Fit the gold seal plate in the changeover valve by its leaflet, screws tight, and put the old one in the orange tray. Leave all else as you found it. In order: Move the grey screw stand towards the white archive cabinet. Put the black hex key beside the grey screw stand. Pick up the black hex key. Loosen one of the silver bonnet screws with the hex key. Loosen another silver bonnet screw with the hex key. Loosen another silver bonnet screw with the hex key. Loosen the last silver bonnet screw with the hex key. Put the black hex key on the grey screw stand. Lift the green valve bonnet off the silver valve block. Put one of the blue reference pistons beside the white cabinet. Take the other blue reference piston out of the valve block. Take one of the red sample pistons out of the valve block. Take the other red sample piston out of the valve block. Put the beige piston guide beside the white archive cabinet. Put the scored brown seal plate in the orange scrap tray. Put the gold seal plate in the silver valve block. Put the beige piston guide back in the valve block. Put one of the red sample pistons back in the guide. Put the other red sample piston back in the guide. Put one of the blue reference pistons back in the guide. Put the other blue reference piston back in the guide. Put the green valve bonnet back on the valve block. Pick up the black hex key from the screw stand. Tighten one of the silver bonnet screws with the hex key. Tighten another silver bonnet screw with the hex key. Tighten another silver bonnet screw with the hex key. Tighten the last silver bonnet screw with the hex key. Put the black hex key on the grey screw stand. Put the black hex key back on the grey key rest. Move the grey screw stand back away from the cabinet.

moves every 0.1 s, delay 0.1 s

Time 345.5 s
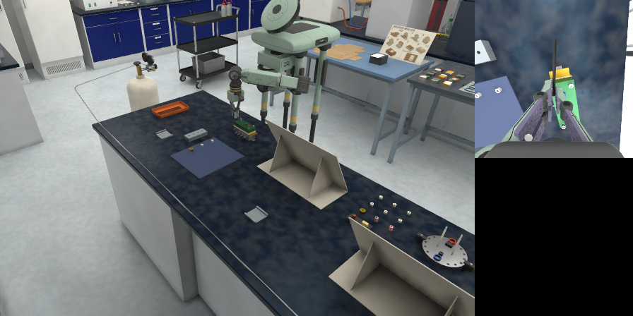C534 R499730699500600500593500536004e588684696

R504500501500562500500e503502501
R504500500500562500500e503505500
R504500500501562500500e503502501
R503500499501561500500e503501501
R503500499501561500500e502503500
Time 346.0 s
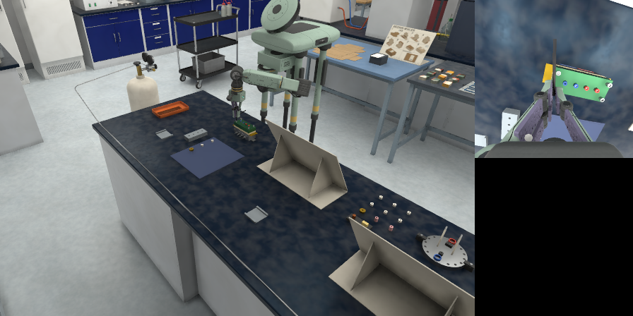C534 R500730699500600500573500432004e589687695

R502500498500562500500e502500501
R502500498500561500500e501500501
R501500497500561500500e500499501
R500500497501561499500e500498500
R499500498501561499500e498498499
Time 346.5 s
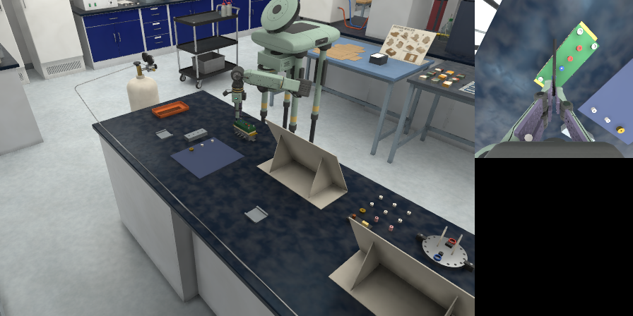C534 R501730698500600500471500404004e590688695

R499500498500561500500e499497500
R498500498500562500500e499497500
R498500499500561500500e497502498
R497500499500561500500e497499499
R497501500501561500500e496501498
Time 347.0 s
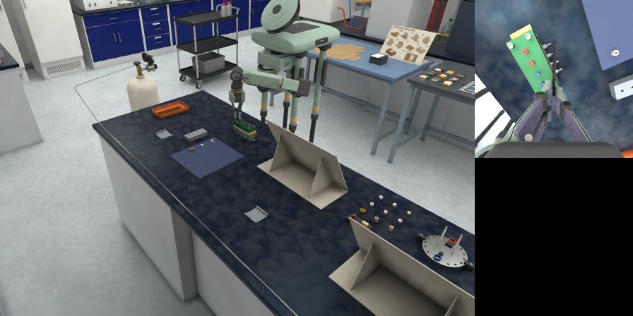C534 R500730696500600500401500484004e589687695

R497501501501562500500e496497499
R497500502500561500500e496500498
R498500503500561500500e496498499
R498501503500559500500
R499501503500547500500
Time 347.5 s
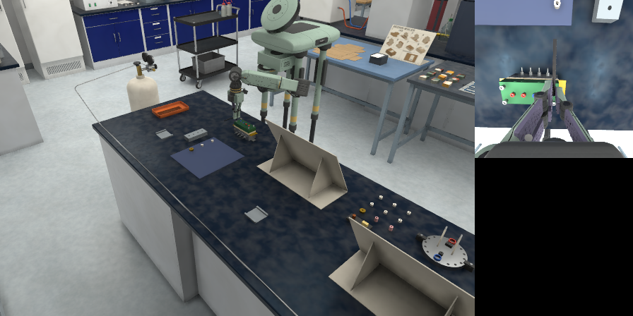C534 R498730697500600500443500582004e587687694

R500500502501530499500
R500498501
R501495501500498500500e500494502
R502495499500474500500e505483507
R502498498500453500500e507477510
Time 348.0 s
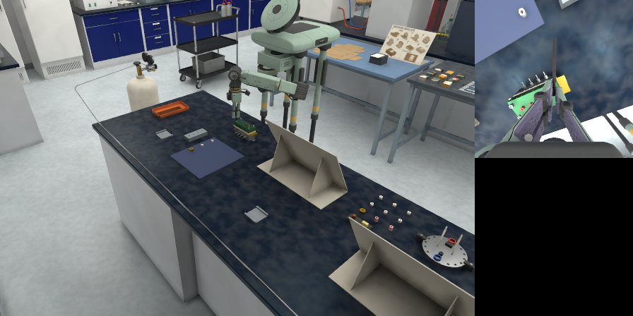C534 R498729697500600500470500595004e586691692

R502500497500444500500
R503500498500443500500e507482510
R503499499500442500500
R504499499500441500500e506483511
R504500500500442500500e505491507
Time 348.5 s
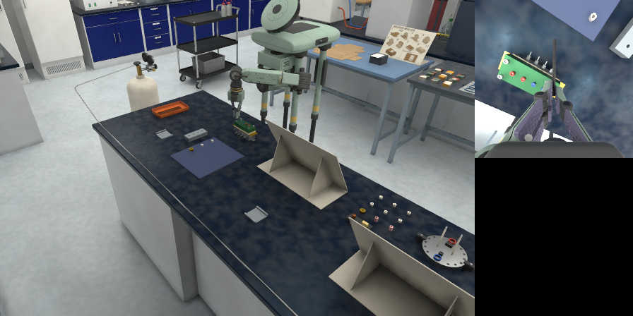C534 R500729696500600500403500524004e589679698

R503500501500441500500e504499503
R503500502500442500500e503499502
R503500503500442500500e501503500
R502500503500442500500e502500501
R501500503500442499500e502497502
